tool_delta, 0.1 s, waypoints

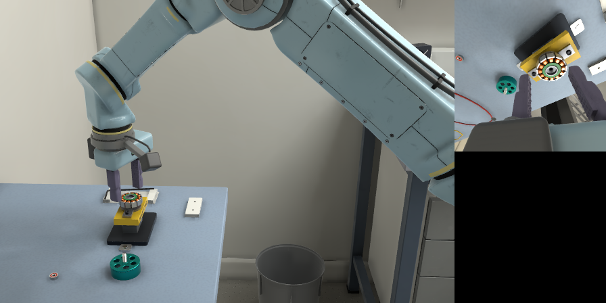R -187 414 788, -1 100 0, 49 1 87, 46. Base. Camera 502, 0 40 92, 100 1 0

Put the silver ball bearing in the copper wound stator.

R502469493499499501500 B500500500
